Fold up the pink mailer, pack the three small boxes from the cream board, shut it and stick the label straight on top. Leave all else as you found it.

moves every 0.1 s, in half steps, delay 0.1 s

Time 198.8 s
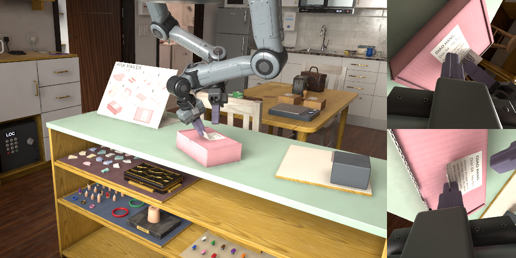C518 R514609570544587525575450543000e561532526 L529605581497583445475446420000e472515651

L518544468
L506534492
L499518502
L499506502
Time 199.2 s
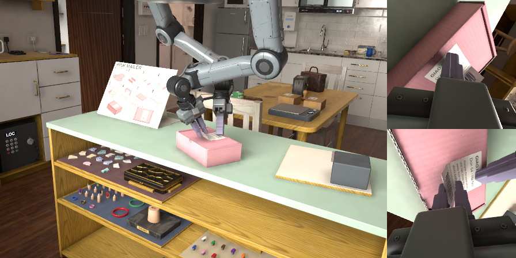C518 R514609570544587525575450543014e561532526 L531611577497583445475446420000e476518646

hold
R496494498
R484470491
R476448479500500500540
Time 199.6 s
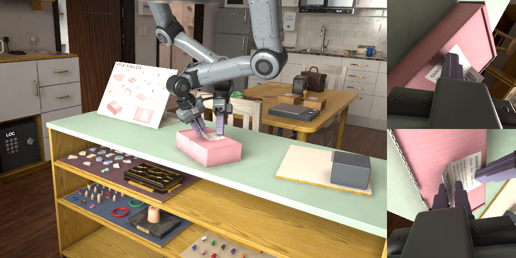C518 R513606570543587525575450543014e559533523 L531611577497583444475446420000e476518646

R495452450500500500540e492516418
R520466428500500500540 L497502501
R543476420501500498540 L493492497
R556478426501500498540 L483482493
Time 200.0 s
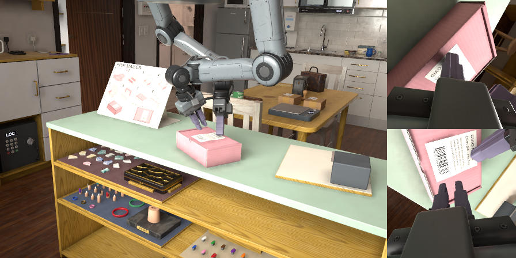C518 R516597556543587525575450543021e563534506 L530611576498583445475446420000e475518646

R563480429500500500539 L465486481
R565484430 L453500473e471504507
R564484432e572462464 L465516481
R566484433e573456472 L489520495
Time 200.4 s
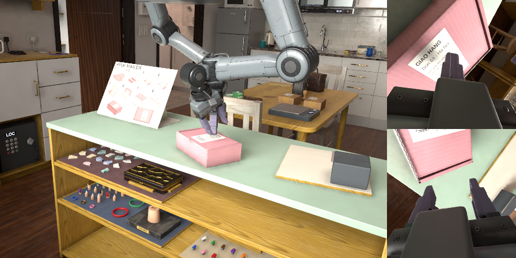C518 R529593541543587525575450543060e578527495 L522611572497583445475446420000e470519647

R570484434e569452475 L502514501
R561486439e565450491 L503504499
R538492462e543468501 L495492496
R514498487e515488500 L487482490
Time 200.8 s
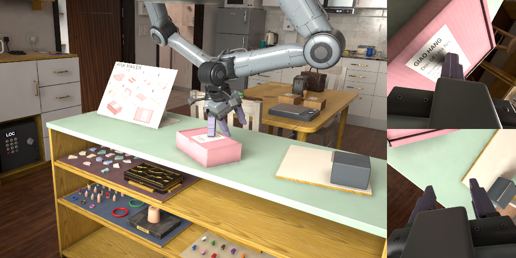C518 R542590529543587525575450543060e591518493 L522611572497583445475446420000e469519647

R498500499e499500497 L465486481
Re499500497 L452500475
L465516481
L488522493
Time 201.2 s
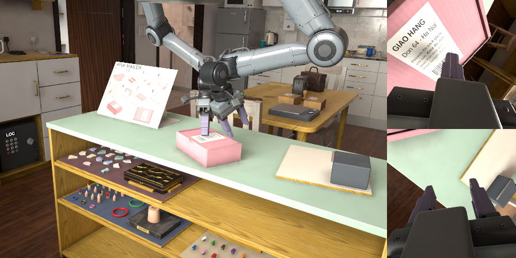C518 R542590529543587525575450543060e592518492 L514611567498583445475446420000e464520647

L502514501
L502506501
hold
hold
L499474508
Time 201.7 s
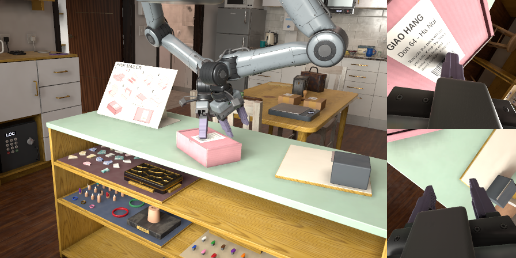C518 R542590529543587525575450543060e591518492 L514612567497583445475446420000e464520647

L493444517502498501540
L486434529504486502540
L478442541503474503540
L469456552502468505540
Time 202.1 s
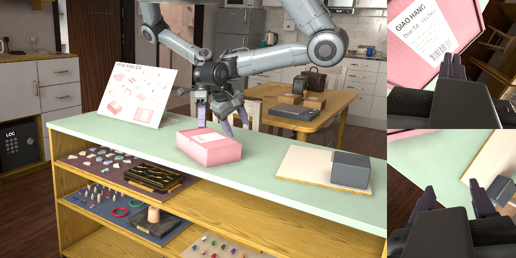C518 R542590529543587525575450543060e592518492 L511600573502584446484447417017e455515654

L467470562502468505540
L463484567501468507528
L463490567501466507500
L462494569502466505500e429452519
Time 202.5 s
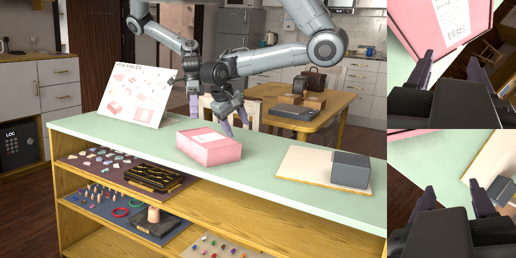C518 R542590529543587525575450543060e592518492 L503595588511586449508449415060e438506660

L462494569502468505500
L464494569502468505500
L465494567502468505500
L462496569504468506500
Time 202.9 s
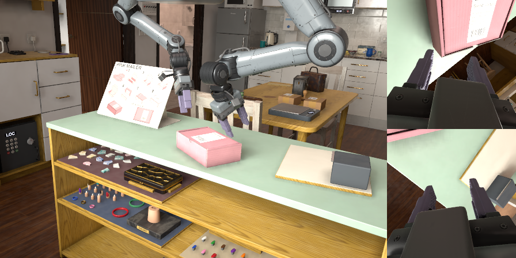C518 R542590529543587525575450543060e592517493 L495593603519587455531451419060e423495663

L466496564505470504500
L479496539501482503500
L493498512
L502502501500498500500
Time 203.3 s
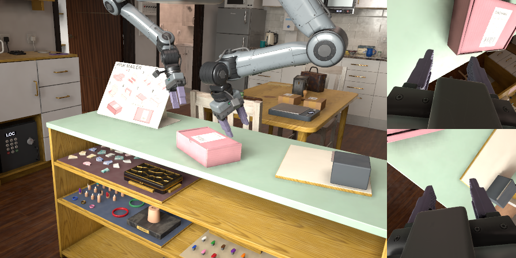C518 R542590529543587525575450543060e591517492 L490593612523588459544453423060e416489663

hold
hold
hold
hold
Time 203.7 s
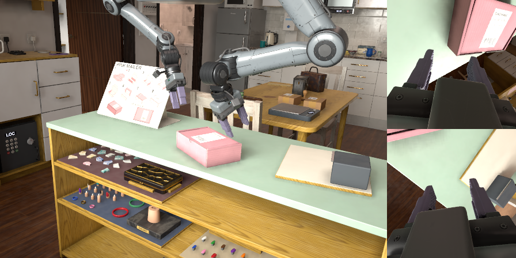C518 R542590529543587525575450543060e591517492 L490593612524588459544453424060e416489663

hold
hold
hold
hold
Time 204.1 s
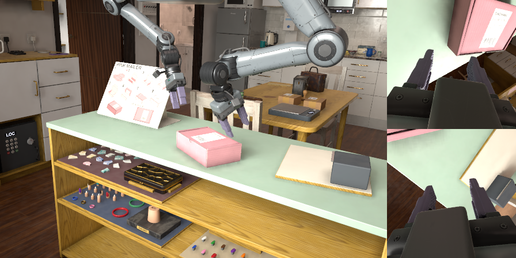C518 R542590529543587525575450543060e591517492 L490593612524588459544453424060e416489663

hold
hold
hold
hold
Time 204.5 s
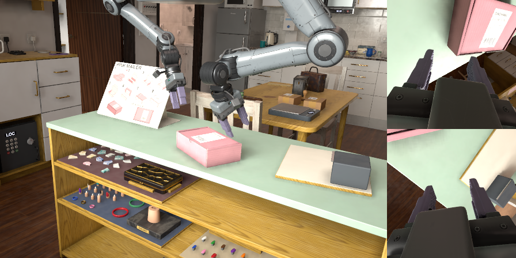C518 R542590529543587525575450543060e591517492 L490593612524588459544453424060e416489663

done
